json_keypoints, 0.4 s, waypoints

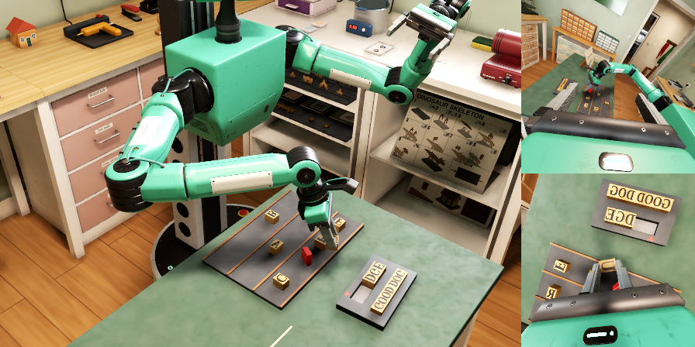R 636 -294 81, 31 19 -93, 51 -86 0, 29. L 582 93 425, -3 -98 -22, -97 -3 25, 110. Base. Camera 1127 -1151 959, -52 63 -58, 77 64 0
{"right": {"points": [598.6, -316.7, 192.9, 623.8, -272.9, 81.3, 648.8, -315.1, 81.2]}, "left": {"points": [584.6, 210.0, 451.3, 518.6, 91.0, 441.4, 644.5, 94.9, 409.3]}, "base": [0.0, 0.0, 0.000]}

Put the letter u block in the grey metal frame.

{"right": {"points": [701.5, -358.6, 186.3, 695.1, -310.2, 75.0, 732.3, -321.8, 74.7]}, "left": {"points": [584.9, 210.2, 451.4, 518.9, 91.2, 441.5, 644.9, 95.0, 409.5]}}
